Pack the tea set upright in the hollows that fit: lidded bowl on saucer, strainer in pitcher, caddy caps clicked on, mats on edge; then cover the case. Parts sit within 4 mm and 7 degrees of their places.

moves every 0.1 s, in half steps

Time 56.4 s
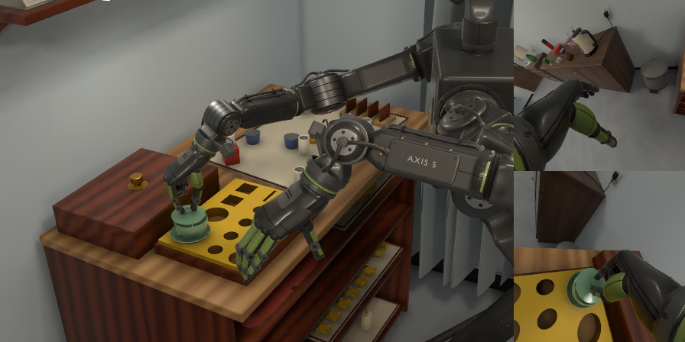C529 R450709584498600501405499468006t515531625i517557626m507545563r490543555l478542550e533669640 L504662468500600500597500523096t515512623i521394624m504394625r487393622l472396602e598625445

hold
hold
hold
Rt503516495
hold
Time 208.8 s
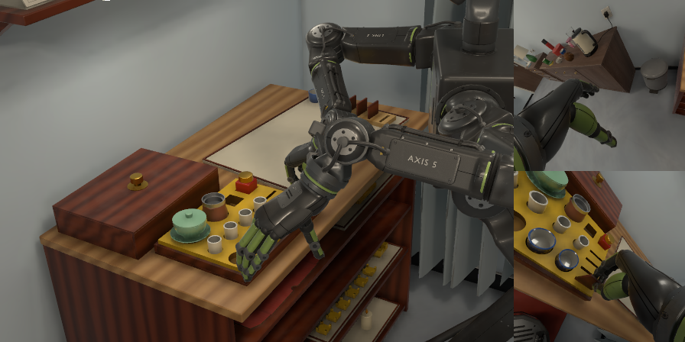C529 R518717612508599514415499552001t514539624i524554625m506555625r490543556l478542551e536648665 L504662468500600500597500523096t515512623i521394624m504394625r487393622l472396602e598625445

R499508498506500498500e489482480
R499508496503500497500e491478484
R499508496503500497500
R498508494503500497500
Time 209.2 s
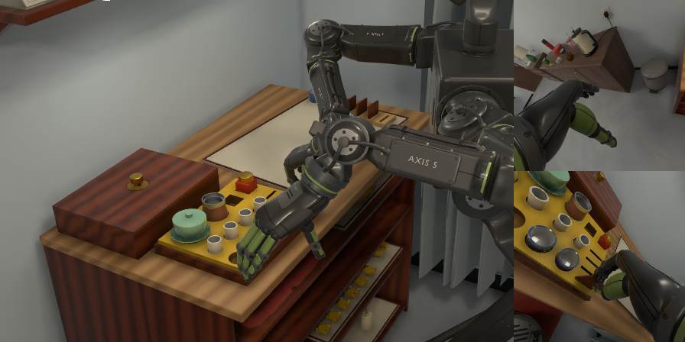C529 R518717612510598518415499552000t513539624i524554625m506555626r490543556l478542551e534645662 L504662468500600500597500523096t515512623i521394624m504394625r487393622l472396602e598626445

R498510494503500497500
R498512494503500497500e492484482
R498512494t506519493m499490495e492478482
R499508496504500499500e493482485
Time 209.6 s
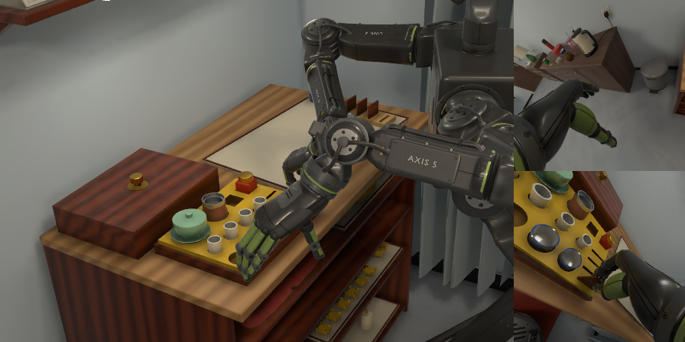C529 R518718611512597520415499552001t513539624i524554625m506555626r490543556l478542551e533642658 L504662468500600500597500523096t515512623i521394624m504394625r487393622l472396602e598625445

Re497490490
hold
hold
hold
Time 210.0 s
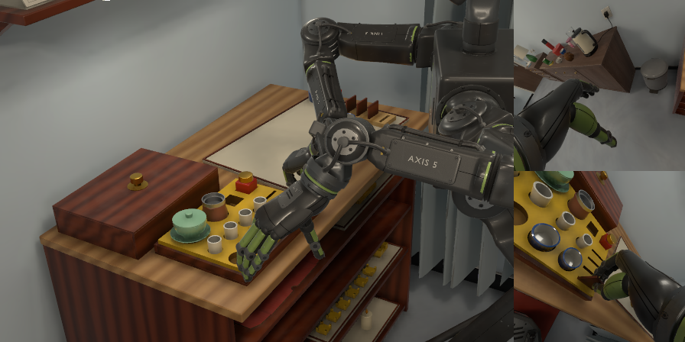C529 R518718611512597522415499552001t514539624i524554625m505554625r490543556l478542551e532642657 L504662468500600500597500523096t515512623i521394624m504394625r487393622l472396602e598625445

hold
R500500500500500500500
R501498502502500499500
R501498502504500499500
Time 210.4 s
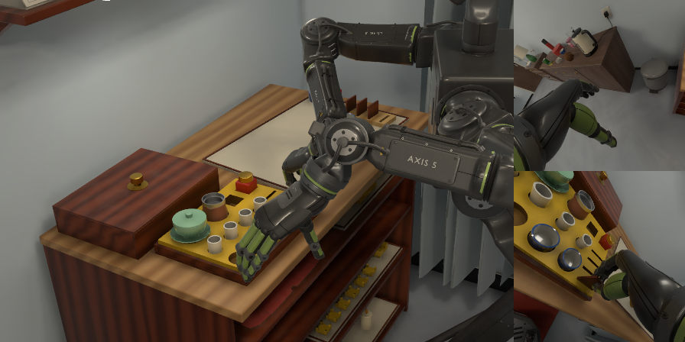C529 R518718611512597523415499552001t514539624i524554625m505554625r490543556l478542551e532642657 L504662468500600500597500523096t515512623i521394624m504394625r487393622l472396602e598625445

R501500502504500499500
R503502501504500499500
R503504501504500499500
R503504501503500497500
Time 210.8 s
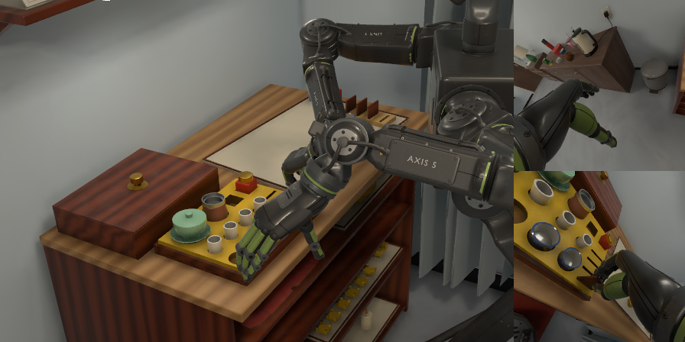C529 R518718611514596526415498552001t514539624i524554625m505554625r490543556l478542551e532642655 L504662468500600500597500523096t515512623i521394624m504394625r487393622l472396602e598625445

R501504502503500497500
R500504500504500499500
R502506499504500499500
R502506499503500497500
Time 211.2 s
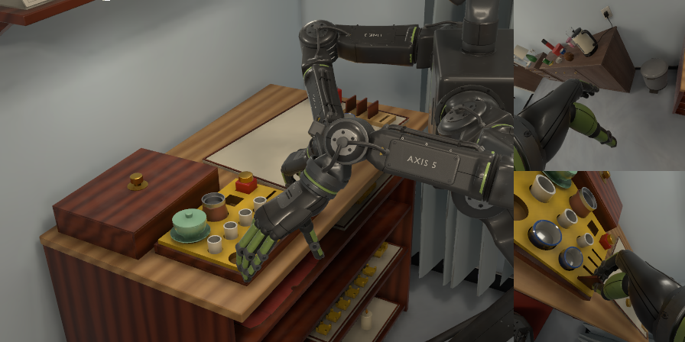C529 R518718611516595529415498552001t514539624i524554625m505554625r490543556l478542551e531642654 L504662468500600500597500523096t515512623i521394624m504394625r487393622l472396602e598625445

R500504500503500497500
R500504500504500499500
R502506499504500499500
R502506499506500498500
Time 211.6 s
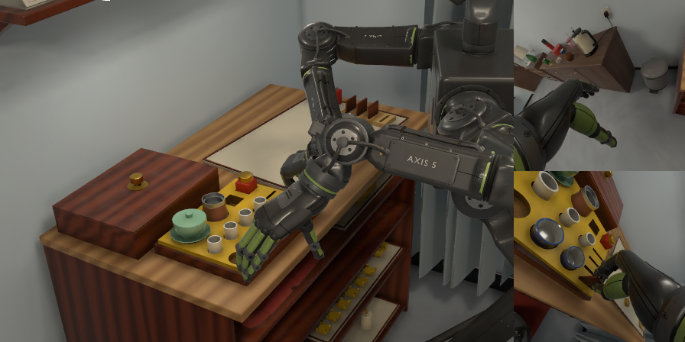C529 R517719611517594531415498552001t514539624i524554625m505554625r490543556l478542551e531643652 L504662468500600500597500523096t515512623i521394624m504394625r487393622l472396602e598625445

R499504498505500496500
R499504498503500497500
R500506500504500499500
R502506499504500499500
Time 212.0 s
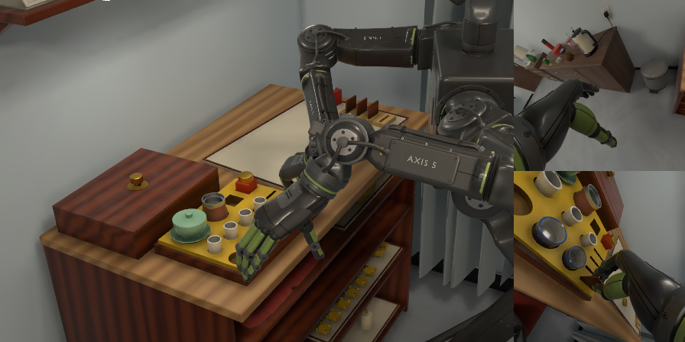C529 R517720610519592535415498552001t514539624i524554625m505554625r490543556l478542551e530643649 L504662468500600500597500523096t515512623i521394624m504394625r487393622l472396602e598625445

R502504499503500497500
R502504499
hold
hold
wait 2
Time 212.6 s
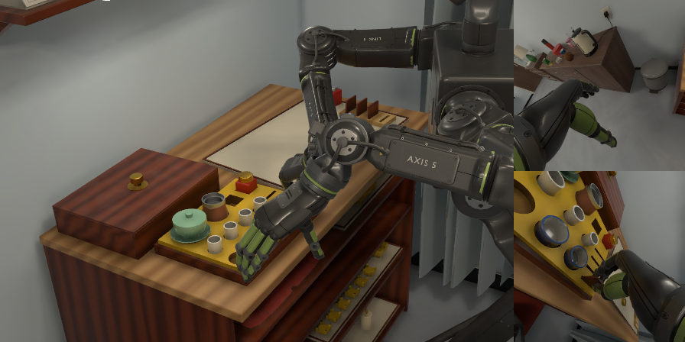C529 R517720610521591536415499552001t514539624i524554625m505554625r490543556l478542551e530644648 L504662468500600500597500523096t515512623i521394624m504394625r487393622l472396602e598625445

R500508500
R500516500502500499500
R500518500504500499500
R500516500504500499500
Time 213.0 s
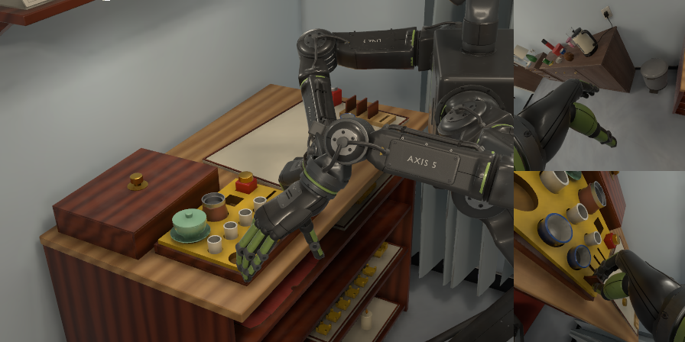C529 R517722610521591537415499552001t514539624i524554625m505554625r490543556l478542551e530646647 L504662468500600500597500523096t515512623i521394624m504394625r487393622l472396602e598625445

R500510500
hold
hold
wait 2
Rt503510497i499495499m500495498
